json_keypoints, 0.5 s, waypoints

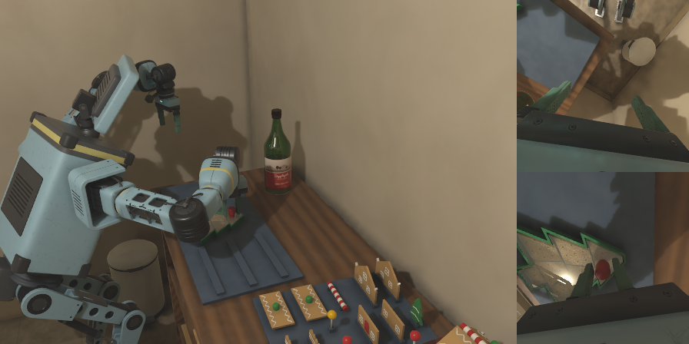R 429 -412 51, 0 -1 -100, 94 -35 0, 34. L 467 20 245, 0 0 -100, 0 100 0, 110. Base. Camera -364 -1526 855, 57 69 -43, 76 -65 -3
{"right": {"points": [428.9, -411.8, 170.5, 403.7, -403.0, 50.4, 454.3, -421.9, 50.6]}, "left": {"points": [466.6, 20.1, 365.2, 466.6, 85.0, 245.1, 466.9, -45.0, 245.2]}, "base": [0.0, 0.0, 0.000]}

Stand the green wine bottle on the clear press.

{"right": {"points": [438.5, -412.9, 221.4, 397.3, -388.3, 101.3, 485.6, -426.6, 101.7]}}
